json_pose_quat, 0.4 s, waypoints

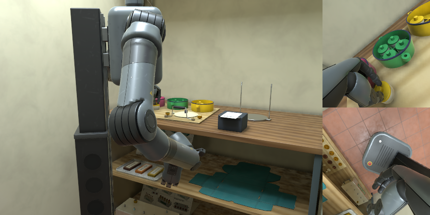R 190 -6 751, 14 92 -36, -29 -31 -91, 35, tips 17 21 124, 26 72 125, 6 73 124, -15 73 121. L 211 724 899, -1 -1 -100, -62 -78 1, 3, tips 17 -32 124, 25 -60 125, 6 -44 75, -13 -40 67. Base. Camera -8 -1023 1244, 14 97 -21, 99 -15 -1
{"right": {"position": [0.190, -0.006, 0.751], "rotation": [0.567, -0.808, 0.160, 0.025], "gripper": 0.035, "thumb": [0.017, 0.021, 0.124], "index": [0.026, 0.072, 0.125], "middle": [0.006, 0.073, 0.124], "ring": [-0.015, 0.073, 0.121]}, "left": {"position": [0.211, 0.724, 0.899], "rotation": [0.005, 0.944, -0.329, -0.001], "gripper": 0.003, "thumb": [0.017, -0.032, 0.124], "index": [0.025, -0.060, 0.125], "middle": [0.006, -0.044, 0.075], "ring": [-0.013, -0.040, 0.067]}, "base": [0.000, 0.000, 0.000]}

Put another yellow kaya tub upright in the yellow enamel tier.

{"right": {"position": [0.190, -0.007, 0.751], "rotation": [0.567, -0.808, 0.160, 0.027]}, "left": {"position": [0.210, 0.724, 0.915], "rotation": [0.004, 0.944, -0.329, -0.001], "gripper": 0.000, "thumb": [0.017, -0.038, 0.122], "index": [0.023, -0.051, 0.123], "middle": [0.006, -0.044, 0.074], "ring": [-0.013, -0.040, 0.066]}, "base": [0.000, 0.000, -0.001]}
